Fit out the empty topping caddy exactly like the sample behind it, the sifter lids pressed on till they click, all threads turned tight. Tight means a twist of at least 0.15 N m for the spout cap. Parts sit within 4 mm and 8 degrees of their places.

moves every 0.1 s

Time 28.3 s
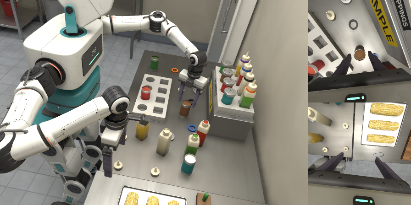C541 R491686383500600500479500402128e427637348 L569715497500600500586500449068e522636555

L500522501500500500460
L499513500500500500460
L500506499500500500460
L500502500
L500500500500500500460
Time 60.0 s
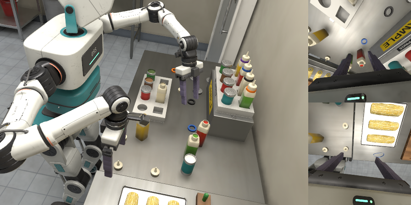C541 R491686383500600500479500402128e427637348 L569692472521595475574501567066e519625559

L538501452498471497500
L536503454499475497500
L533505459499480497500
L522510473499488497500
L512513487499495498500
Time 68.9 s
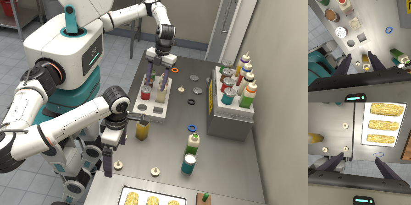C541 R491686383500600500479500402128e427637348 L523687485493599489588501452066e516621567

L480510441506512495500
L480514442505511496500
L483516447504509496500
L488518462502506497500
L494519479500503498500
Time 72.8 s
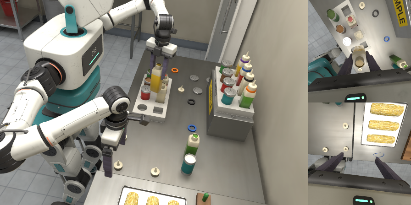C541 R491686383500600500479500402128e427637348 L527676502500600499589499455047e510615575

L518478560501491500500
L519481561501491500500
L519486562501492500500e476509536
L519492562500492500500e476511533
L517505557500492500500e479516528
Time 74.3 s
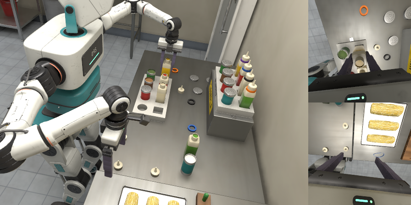C541 R491686383500600500479500402128e427637348 L543705557500600500599500485047e488637608

hold
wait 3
L500502499
L499506499499500500500
L499510499
L500512500
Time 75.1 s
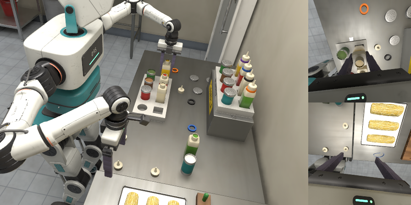C541 R491686383500600500479500402128e427637348 L543707556500600499599500485047e488638608

L500516500
L500519499
L500516499e501499499
L499511499e501498499
L499505499e500500500
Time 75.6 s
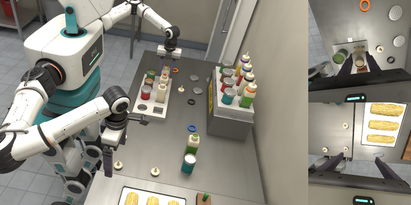C541 R491686384500600500479500402128e427637348 L543716556500600500599500485047e488638608

Le500500500
L500500500
hold
L500501500499500500513
hold
hold
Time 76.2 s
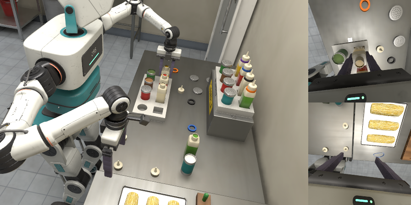C541 R491686383500600500479500402128e427637348 L543717556500600499599500485056e488638608

hold
hold
hold
L500492500
L500481500
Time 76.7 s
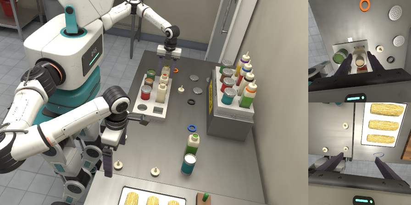C541 R491686383500600500479500402128e427637348 L543714556500600499599500485060e488638608

L501466499500502500500
L503455497500505501503
L512458490501511501500
L523469482501518500500
L535488473501527500500
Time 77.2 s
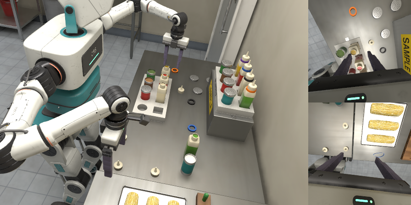C541 R491686383500600500479500402128e427637348 L550695551500600499593500464063e493633603

L542506468500534500500
L544521467500538500500
L541532469500540499500e532507460
L538540471500540498500e528511460
L535544474500539498500
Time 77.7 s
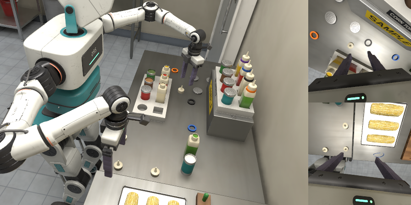C541 R491686383500600500479500402128e427637348 L572710534499600500545501411063e512634582

L531545477500534498500
L527544481500527498500
L518535488500516499500
L508525494500508499500
L503515498
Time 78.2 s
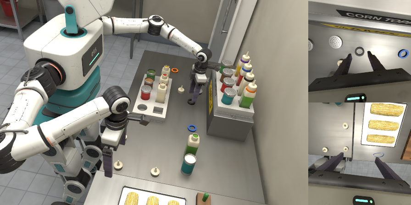C541 R491686383500600500479500402128e427637348 L582728527499600500511500401063e520645565

L501507501
L501503501
hold
hold
hold
L501510500
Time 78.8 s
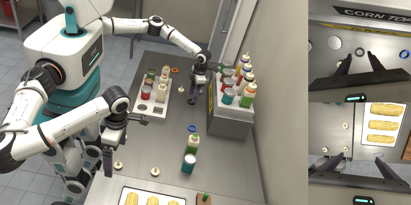C541 R491686383500600500479500402128e427637348 L582729527500600500511500401063e520646565

L502519500
L501519500
L500513500500500499460
L500507500500500499460
L500503500500500500460
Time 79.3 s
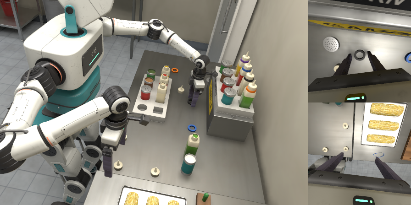C541 R491686383500600500479500402128e427637348 L583737527500600500511500401063e520650564

L500501500
L500500500500500500460
L500500500500500500490
L500500500500500500490
L500500500500500500490
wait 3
L499492500
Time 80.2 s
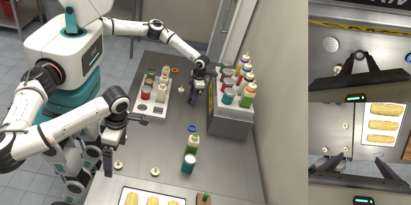C541 R491686383500600500479500402128e427637348 L583737527500600500511500401044e520650564

L498482499
L493466498
L486453497
L476449495
L465452492
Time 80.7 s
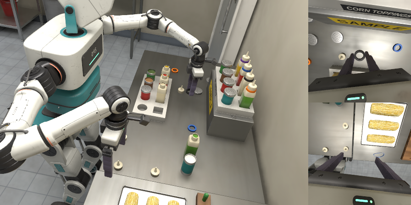C541 R491686383500600500479500402128e427637348 L575715525501600500511500401044e518640572

L457458490e488475522
L451464488
L447469487
L447472487
L449476488
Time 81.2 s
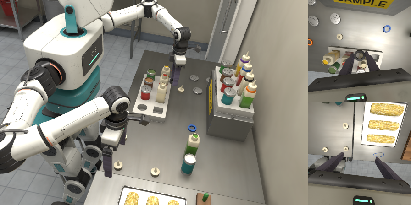C541 R491686383500600500479500402128e427637348 L548697518502600500511500401044e511629583

L454482490
L468494493
L483505496e499498501
L494508498
L499505499
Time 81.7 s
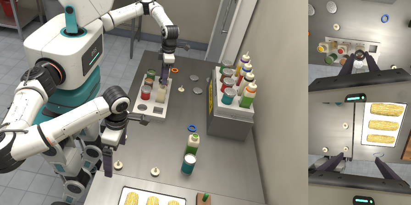C541 R491686383500600500479500402128e427637348 L536696515500600500511500401044e509627585

L500503499
hold
hold
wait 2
L501503500
L502507500500500501500
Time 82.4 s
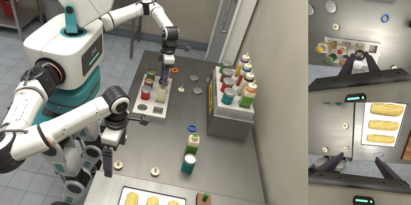C541 R491686383500600500479500402128e427637348 L536697515500600500511500401044e509628585

L502510499
L501511499
L500512500
L499513500
L500510500
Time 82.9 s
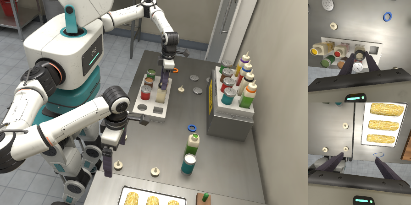C541 R491686383500600500479500402128e427637348 L537704514499600500511500401044e510630584

L500506500
hold
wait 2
L500500500500500500513
hold
hold
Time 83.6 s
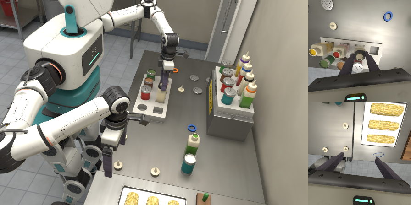C541 R491686383500600500479500402128e427637348 L537705514499600500511500401044e510631584

hold
hold
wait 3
L501491500
L503483497499500500506
L515479485499500499500
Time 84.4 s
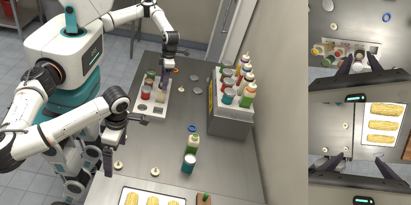C541 R491686383500600500479500402128e427637348 L537701514499600500511500401057e510630584

L528480472500501498500
L538489461501503497500e519492455
L544500456501504496500e519497448
L546513456500504495500e517506447
L544524458500504495500e513512448
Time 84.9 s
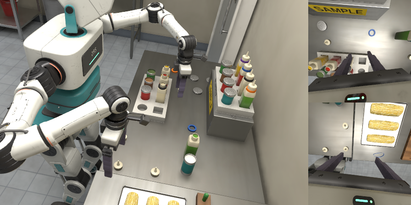C541 R491686383500600500479500402128e427637348 L556697496504600500507500400063e520628560

L541534461500504495500
L539540463499504494500
L533546468499504494500
L527549475499503495500
L517542485499502496500
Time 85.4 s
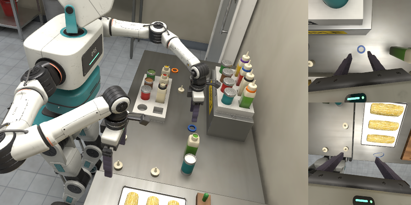C541 R491686383500600500479500402128e427637348 L577720476511599500499500400063e523642534

L508530494
L503518499
L501509500
L501503500500500499500
hold
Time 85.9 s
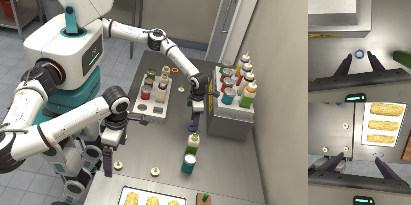C541 R491686383500600500479500402128e427637348 L579729474513599499498499400063e522647531

hold
L499511501
L498520502501501499500
L499519502
L500512500500500500460
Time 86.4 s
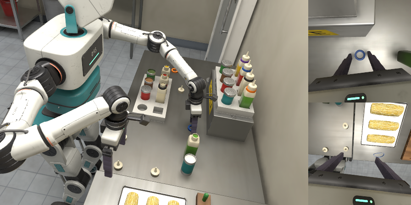C541 R491686383500600500479500402128e427637348 L579735475514599500497500400063e522650531

L500507500500500500460
L500503500500500500460
hold
L500500500500500500460
L500500500500500500490
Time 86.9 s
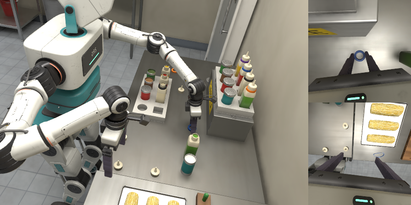C541 R491686383500600500479500402128e427637348 L579737475514599500498500400043e522652530

L500500500500500500490
L500500500500500500490
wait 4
L500491501
L498481503
L492468513
L485459524
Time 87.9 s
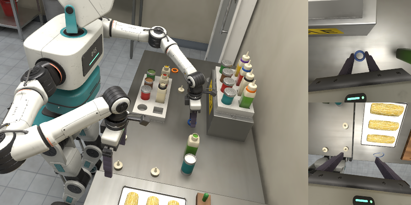C541 R491686383500600500479500402128e427637348 L576727479515599500498500400043e523646536

L479458536
L473463544
L470469548
L469472550e485479555
L469474550
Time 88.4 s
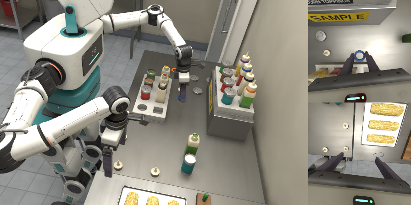C541 R491686383500600500479500402128e427637348 L561708503516599499497500400043e519632567

L469474550
L469474550
L470474550
L471477548
L473483543
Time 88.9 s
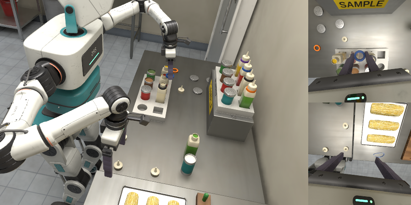C541 R491686383500600500479500402128e427637348 L545694529515599499497500400043e502629594

L481494530
L490505517
L496508507501499501500
L499506502
hold
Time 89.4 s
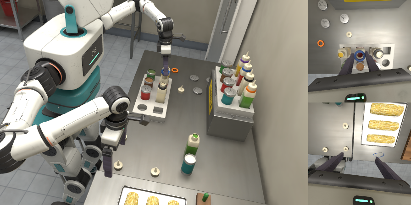C541 R491686383500600500479500402128e427637348 L540696535514599500498500400043e495631601

hold
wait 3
L500503500
L500507499500500501500
L500510499
L501511500
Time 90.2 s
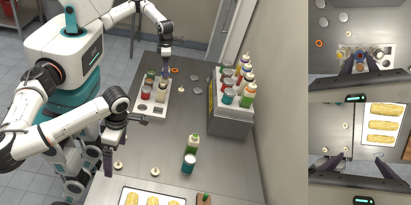C541 R491686383500600500479500402128e427637348 L541699535513599500498500400043e496632601

L500513501e499500501
L500513500
L500510499
L500506500
hold
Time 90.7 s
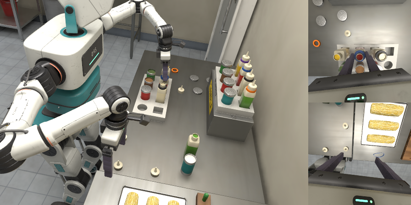C541 R491686383500600500479500402128e427637348 L541704535513599500498500400043e496633601

L500501500
hold
L500500500
L500500500500500500514
hold
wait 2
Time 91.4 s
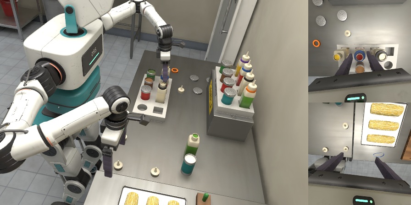C541 R491686383500600500479500402128e427637348 L541705535514599500498500400057e496633601

hold
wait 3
L499492500
L498484497499499500497
L491480485499495500500
L483480471500490501500
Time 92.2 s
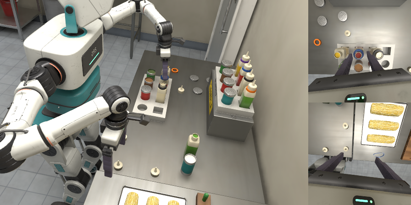C541 R491686384500600500479500402128e427637348 L539699533513599499502499400057e497631600

L476484457500485502500
L471490450500479503500e528479460
L469495447499475502500e527478453
L468498447499472502500e524481449
L467502447498470503500e521486446
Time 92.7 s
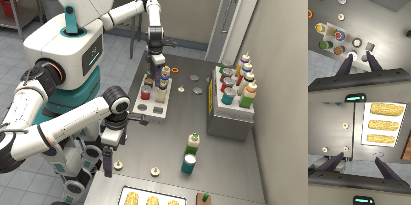C541 R491686383500600500479500402128e427637348 L526694509510599504536500407054e511620577

L468505446497469503500e517489445
L469510446497468503500e514494444
L469514447497467502500e510497444
L470518447497468502500e506500446
L471522448496469502500e502504447
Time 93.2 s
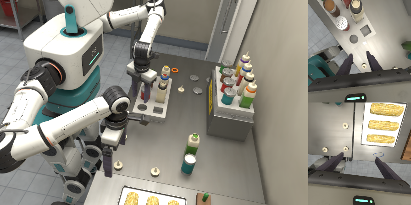C541 R491686383500600500479500402128e427637348 L507700476503600505586500449054e518617546

L472526449496471501500e499508447
L473529451496474500500e496511448
L476534457497477500500e494515453
L481537465497481501500e494519461
L489533478497488500500
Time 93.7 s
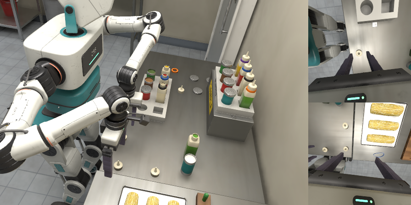C541 R491686383500600500479500402128e427637348 L493716452500600502600500493054e516623518

L497525491498494500500
L500515498
L501507499
hold
hold
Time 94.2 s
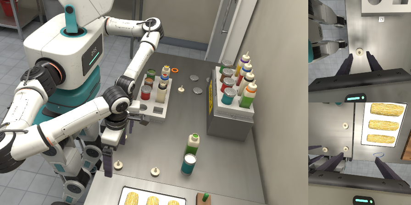C541 R491686383500600500479500402128e427637348 L492724450500600500600500498054e516627515

L501500500
hold
L501502500
L500515500
L499528500
L499529499
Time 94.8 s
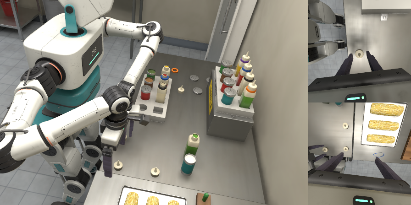C541 R491686383500600500479500402128e427637348 L492732450500600500600500498054e516631513

L500522499499500500460
L500513500499500500460
L500506501500500500460
hold
L500500500500500500464
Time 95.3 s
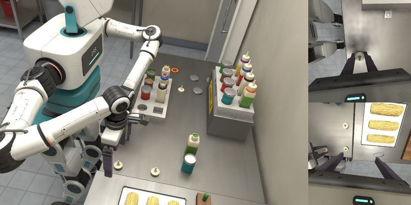C541 R491686383500600500479500402128e427637348 L492737450500600500600500498036e516635512

hold
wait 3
L501492501500499500500
L503483505500496500500
L510472517500484500500
L517465530500471500500
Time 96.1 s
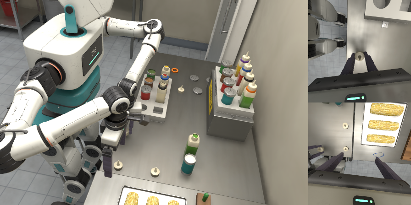C541 R491686383500600500479500402128e427637348 L495728455501600499599500515036e518630517

L522463538500461500500
L524466541501454500500e501469547
L523469541501450501500e497471546
L522471540501449501500e494475545
L522474539501449500500e491478542
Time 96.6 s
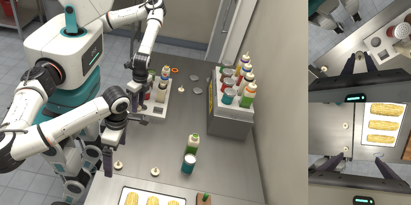C541 R491686383500600500479500402128e427637348 L508710477501600499549501587036e517614543

L522477538501450500500e488480539
L522479537501450501500
L522480537501449501500
L522482538501449500500
L522484539501450500500
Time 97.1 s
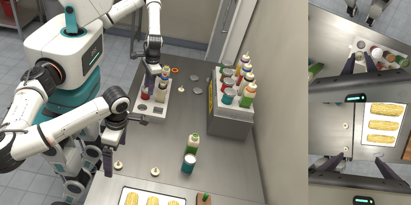C541 R491686383500600500479500402128e427637348 L519699498500600499456501590036e509606566

L523486541501450500500
L526487543501450500500e484503535
L528489546501450500500e486514538
L529491549501451500500e486518537
L529494549501457500500e485515532
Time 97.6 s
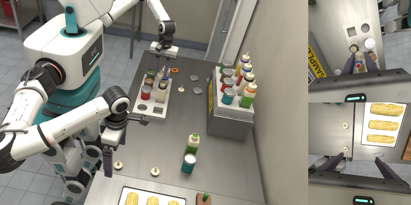C541 R491686384500600500479500402128e427637348 L533693523500600499401500517036e500610587

L527497546501465500500e488518526
L519505532501477500500e494516517
L510511517501489500500e499510507
L504509506502496499500
L501506501
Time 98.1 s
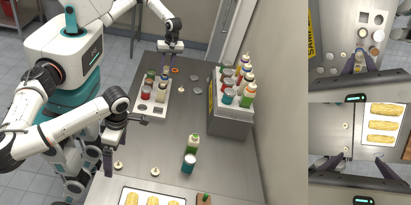C541 R491686383500600500479500402128e427637348 L540696535500600501401500487036e496617595

hold
hold
hold
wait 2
L500503500499500500500
L499507500
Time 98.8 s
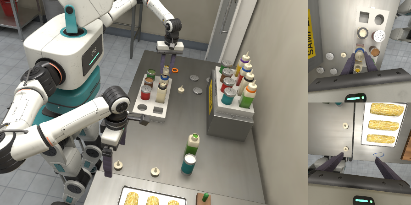C541 R491686383500600500479500402128e427637348 L540697535500600500401500487036e496617595

L499509501
L499509500e502508502
L500508500e503510502
L500507500e502508502
L500504500
